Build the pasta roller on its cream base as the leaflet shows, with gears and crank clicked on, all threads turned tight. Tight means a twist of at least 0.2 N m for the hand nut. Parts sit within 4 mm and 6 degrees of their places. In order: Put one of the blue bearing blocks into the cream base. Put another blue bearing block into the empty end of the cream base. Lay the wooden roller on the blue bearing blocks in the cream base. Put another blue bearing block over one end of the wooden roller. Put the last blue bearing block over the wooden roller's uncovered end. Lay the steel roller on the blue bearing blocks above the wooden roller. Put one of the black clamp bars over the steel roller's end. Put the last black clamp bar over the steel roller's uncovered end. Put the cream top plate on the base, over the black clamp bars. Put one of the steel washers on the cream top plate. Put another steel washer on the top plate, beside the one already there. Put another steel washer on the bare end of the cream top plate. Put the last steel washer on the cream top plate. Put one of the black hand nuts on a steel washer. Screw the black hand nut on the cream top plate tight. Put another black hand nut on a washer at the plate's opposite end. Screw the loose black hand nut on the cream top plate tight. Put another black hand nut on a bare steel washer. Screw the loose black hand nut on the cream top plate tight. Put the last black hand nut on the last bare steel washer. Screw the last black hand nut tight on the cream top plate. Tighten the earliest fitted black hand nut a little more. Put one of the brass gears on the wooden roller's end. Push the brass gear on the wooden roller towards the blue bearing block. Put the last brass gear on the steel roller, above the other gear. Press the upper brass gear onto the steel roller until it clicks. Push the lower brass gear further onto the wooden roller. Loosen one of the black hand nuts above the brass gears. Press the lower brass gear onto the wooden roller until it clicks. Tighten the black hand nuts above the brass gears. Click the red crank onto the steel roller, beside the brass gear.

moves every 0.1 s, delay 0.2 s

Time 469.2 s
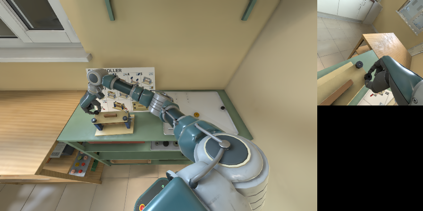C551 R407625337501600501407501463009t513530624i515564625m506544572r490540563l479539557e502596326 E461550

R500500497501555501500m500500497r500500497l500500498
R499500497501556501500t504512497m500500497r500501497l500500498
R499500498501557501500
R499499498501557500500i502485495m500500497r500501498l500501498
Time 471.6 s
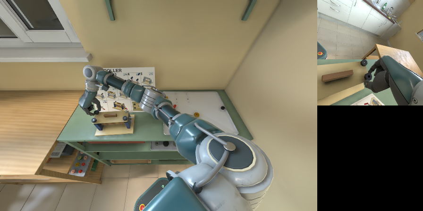C551 R407625337500600500442500419012t515528624i515566625m507544574r490540566l479539560e493588325 E461550

R501501498501549501500t501515496i501489497m500500497r500500497l501500497
R501501497501554501500i501489497m500500497r500500497
R499501496501555501500t504512497m500500497l500500497e526526494
R499501497501555501500i502487496m500500497r500500497l500500498e514525489
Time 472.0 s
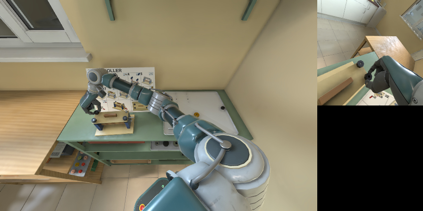C551 R407625337500600500411500455008t513531623i515564625m507544570r490540562l479539556e501594326 E461550

R499500497501555501500
R499500497501556501500m500500497r500501497l500501498
R499500498501557501500
R499499498501557501500m500500497l500501498e471506484
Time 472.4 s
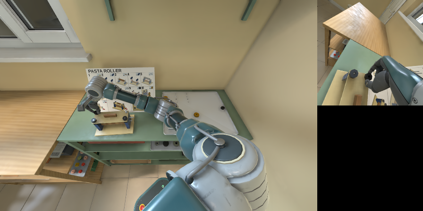C551 R407625337500600500406500533008t513531624i515564625m507544567r490540559l479539554e508604323 E461550

R499499498502557500500
R499498498502557500500t504512497m500501498r500501499l500501499
R499497498502551500500e459494479
R499497498501530500500
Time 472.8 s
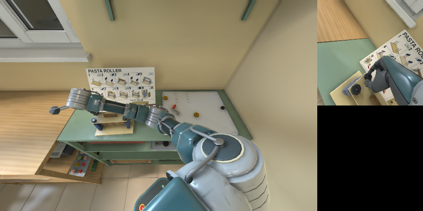C551 R407626337500600499461500592009t514530624i515564625m507544564r490541557l478540552e498607316 E461550

R500497498501510500500r500501499l500501499
hold
R499498498
Rt501508498i501492498
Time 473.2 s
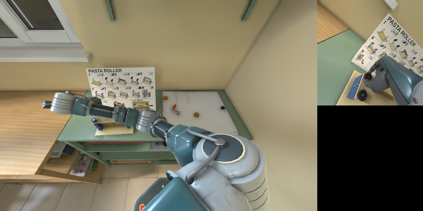C551 R408625337500600500497500600009t515531624i515565625m507545563r490542556l478542551e488606310 E461550

Rt500502500i500498500
R498499498501494500500t500499500i500501500
R499500498500473499500t500498500i500501500
R500501498499453498500i500501500
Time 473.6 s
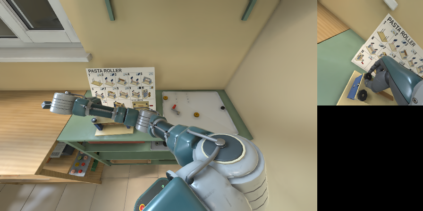C551 R407625337500600500496500600010t515530624i515566625m507545563r490542556l478542550e487606310 E461550

R502502499499445499500t500497500i500501500e542499524
R502501499499443499500t500497500i500503500
R501501498499443499500t500497500i500502500
R500500498499443500500t500497500m500499504r500498503l500499501
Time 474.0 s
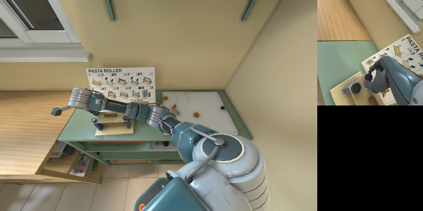C551 R407626337501600501435500576014t515527624i515568625m507545563r490542556l478542550e499607317 E461550

R500500499498445500500t500497500i500501500m500498507r500498506l501498505
R500499500498446500500m499498507r500499505l501498504
R500499501498446500500m499500506r500500503l501499506
R500498500499446500500t500503500i500497500m499501505r500500505l500499505
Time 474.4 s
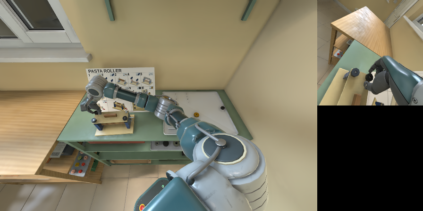C551 R407626337501600501400501504017t515524624i515570625m507543568r490540560l478540553e508602325 E461550

R500498500499445499500t500507500i500494500m500501504
R500498500499447500500t500504500l500500502
R500498499499466500500t500504500i500494500
R501499498500491500500t500499500
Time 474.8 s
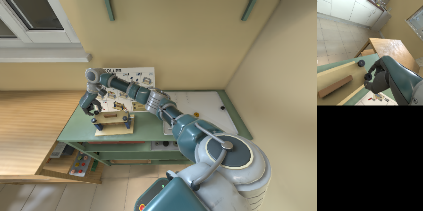C551 R407626337501600501428501431013t515527624i515567626m506543574r490540565l478539559e498592326 E461550

R501500498501521500500t500504499i501496499m500500499
R501501498501544500500t501510497i502491497m500500497r500500498l501500498
R501501497501553501500t502515496i502487495r500500497
R500500497501554501500m500500497l501500497e531527497
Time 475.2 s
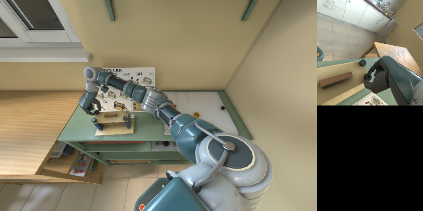C551 R407626337501600501426501432011t514527624i515563625m506543574r490540566l478539559e494589325 E461550

R499500497501555501500i502487496m500500497r500500497e518527490
R499500497501555501500t504513497m500500497r500500497l500500498
R500499497502555501500i502487496m500500497l500500498
R499499497502556501500t505513497m500500497r500500497l500500498
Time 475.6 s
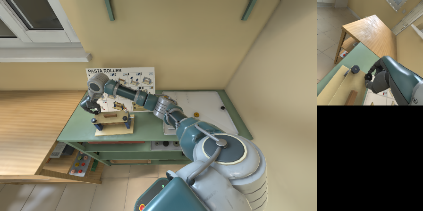C551 R407626337501600500400501506009t513529624i516563625m506544570r490540562l479539556e507601324 E461550

R499499497502557501500
R499498498502557501500t505512497i502486496m500500497r500501497l500501498e466504482
R498498498502557501500
R498497498502556501500t503510497i501488496m500500498
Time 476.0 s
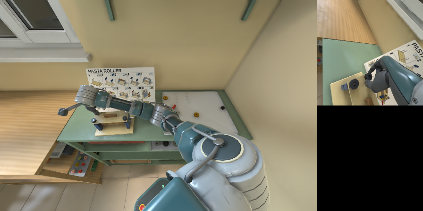C551 R407626337500600500436500577008t514530624i515564625m507544566r491540559l479539554e503607319 E461550

R499497498501539500500t501505499i500495499m500500501r500500501
Rt499500500i500501500r500499501l500499501
R499497498500485499500t500499500i500501500e510498509
R500499498500459499500t501498500i501501500
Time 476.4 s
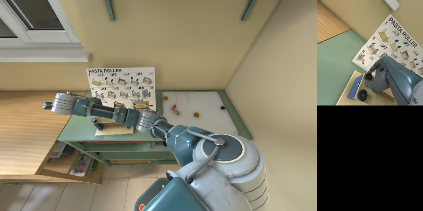C551 R407626337500600500496500600009t513530624i515565626m507544565r491541558l479540553e488607310 E461550

R501501498500447499500t501497500i501501500
R501501498499444499500t500495500i500504500m500500501r500500501
R500501498499443499500m500500504r500500503l500500503
R500501498499443499500t501497500m500500506r500500504
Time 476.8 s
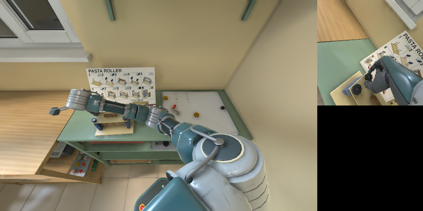C551 R407626337500600500442500581013t514527624i516567626m507544566r491540559l478539554e497607316 E461550

R500500499499443499500m500500506l500500503
R500499500499444500500m500500502l500500503
R500499500498446500500m500500502r499500502
R500499500498446500500i500498500m500500502r499500504l501500502
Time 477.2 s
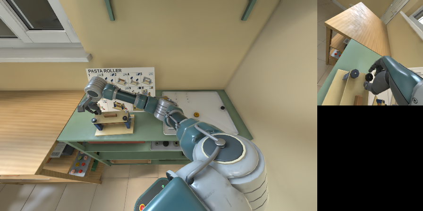C551 R407626337501600501401501511018t515524624i515571626m507544572r491540562l478539557e508603324 E461550

R500498500499445500500t500505501i500494500
R500498500499444500500t500509501i500494500
R500498499499458500500t500504500i500493499
R500498498500480500500t500506500i500494500
